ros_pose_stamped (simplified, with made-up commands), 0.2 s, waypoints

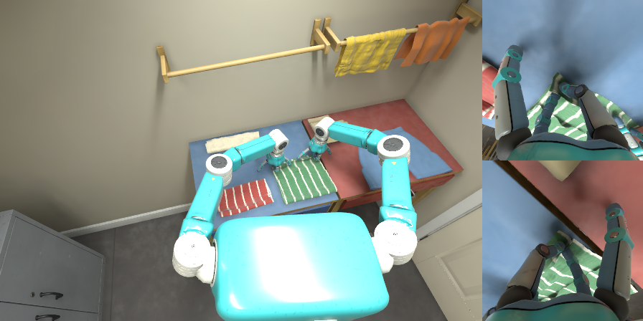R 566 -226 820, 2 2 -100, -99 -13 -2, 0, tips 0 -5 124, 80 0 120, 0 7 123, -80 0 120. L 514 -26 819, 1 0 -100, 99 14 1, 0, tips 0 2 123, 76 0 122, 0 -9 123, -76 0 122. Base. Camera -137 114 1868, 56 1 -83, -5 -100 -5
right_pose: {position: {x: 0.5660, y: -0.2260, z: 0.8195}, orientation: {x: -0.753, y: 0.658, z: -0.001, w: 0.013}}
right_gripper: {position: 0.0000}
right_thumb: {thumb_x: 0.0000, thumb_y: -0.0046, thumb_z: 0.1237}
right_index: {index_x: 0.0797, index_y: 0.0000, index_z: 0.1200}
right_middle: {middle_x: 0.0000, middle_y: 0.0071, middle_z: 0.1231}
right_ring: {ring_x: -0.0800, ring_y: 0.0000, ring_z: 0.1201}
left_pose: {position: {x: 0.5141, y: -0.0260, z: 0.8188}, orientation: {x: 0.655, y: 0.756, z: 0.002, w: 0.002}}
left_gripper: {position: 0.0000}
left_thumb: {thumb_x: 0.0000, thumb_y: 0.0018, thumb_z: 0.1227}
left_index: {index_x: 0.0760, index_y: 0.0000, index_z: 0.1215}
left_middle: {middle_x: 0.0000, middle_y: -0.0089, middle_z: 0.1231}
left_ring: {ring_x: -0.0759, ring_y: 0.0000, ring_z: 0.1218}
base: {forward: 0.0000, left: 0.0000, turn_left: 0.000}

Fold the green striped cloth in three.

right_pose: {position: {x: 0.5619, y: -0.2273, z: 0.8349}, orientation: {x: -0.753, y: 0.657, z: -0.009, w: 0.023}}
right_thumb: {thumb_x: 0.0000, thumb_y: 0.0144, thumb_z: 0.1109}
right_index: {index_x: 0.0763, index_y: 0.0000, index_z: 0.1213}
right_middle: {middle_x: 0.0000, middle_y: -0.0176, middle_z: 0.1052}
right_ring: {ring_x: -0.0780, ring_y: 0.0000, ring_z: 0.1211}
left_pose: {position: {x: 0.5090, y: -0.0271, z: 0.8323}, orientation: {x: 0.654, y: 0.756, z: 0.013, w: 0.010}}
left_thumb: {thumb_x: 0.0000, thumb_y: -0.0151, thumb_z: 0.1109}
left_index: {index_x: 0.0757, index_y: 0.0000, index_z: 0.1216}
left_middle: {middle_x: 0.0000, middle_y: 0.0166, middle_z: 0.1054}
left_ring: {ring_x: -0.0758, ring_y: 0.0000, ring_z: 0.1220}
base: {forward: 0.0000, left: 0.0000, turn_left: -0.001}
